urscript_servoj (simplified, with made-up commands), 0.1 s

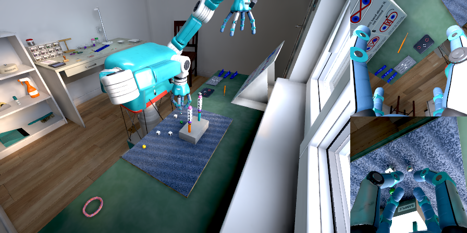R joints 110 55 -76 121 -73 87 -113, 387 -124 66, 0 -1 -100, 93 37 0, 25, tips 0 -19 123, 19 0 123, 0 19 123, -19 0 123. L joints 149 35 -117 35 -37 116 -62, 521 162 369, 0 0 -100, 0 -100 0, 126, tips 0 73 123, 73 0 123, 0 -73 123, -73 0 123. Torso joints 201. Base. Camera 767 -691 514, -48 64 -60, 82 57 -5
right: servoj([1.9169, 0.9664, -1.3183, 2.1057, -1.2728, 1.5175, -1.9723])
right: rq_move(205)
right: set_thumb([0.000, -0.019, 0.123])
right: set_index([0.019, 0.000, 0.123])
right: set_middle([0.000, 0.019, 0.123])
right: set_ring([-0.019, 0.000, 0.123])
left: servoj([2.6079, 0.6104, -2.0379, 0.6038, -0.6528, 2.0191, -1.0842])
left: rq_move(0)
left: set_thumb([0.000, 0.073, 0.123])
left: set_index([0.073, 0.000, 0.123])
left: set_middle([0.000, -0.073, 0.123])
left: set_ring([-0.073, 0.000, 0.123])
set_torso([0.201])
set_base([0.000, 0.000, 0.0000])

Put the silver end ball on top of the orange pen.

right: servoj([1.9125, 0.9639, -1.3186, 2.1090, -1.2767, 1.5149, -1.9766])
right: rq_move(206)
right: set_ring([-0.020, 0.000, 0.123])
left: servoj([2.6078, 0.6113, -2.0379, 0.6051, -0.6527, 2.0185, -1.0838])
